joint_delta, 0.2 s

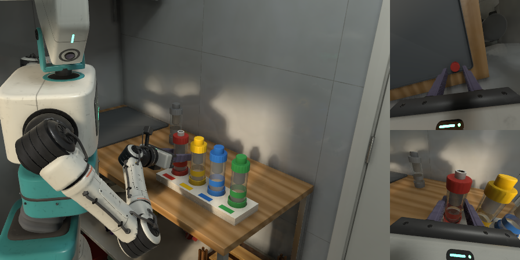R joints 36 3 -82 107 -22 -63 -120, 426 209 946, 74 59 -31, 63 -78 0, 50. L joints 93 123 -99 51 -87 83 -136, -25 803 909, 0 1 -100, -90 -43 0, 48. Torso joints 386. Camera 187 -981 1547, 21 90 -38, 98 -22 4

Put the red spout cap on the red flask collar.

R504498502506506493495488 L516500477499499488500500 T495
